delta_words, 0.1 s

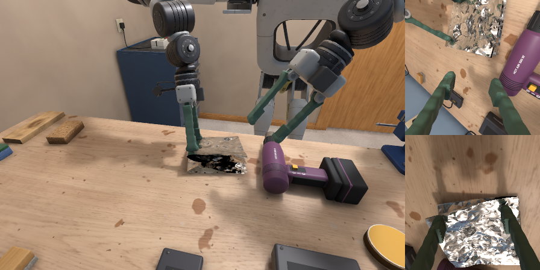R -28 346 481, 11 93 -35, 9 34 94, 96. L 141 234 378, -58 81 -10, 81 57 -11, 60. Camera 391, -1 56 83, 100 1 0

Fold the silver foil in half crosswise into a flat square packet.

R left 1 down 12 near 2 tipaway 6 tipright 1 L down 1 tipaway 0
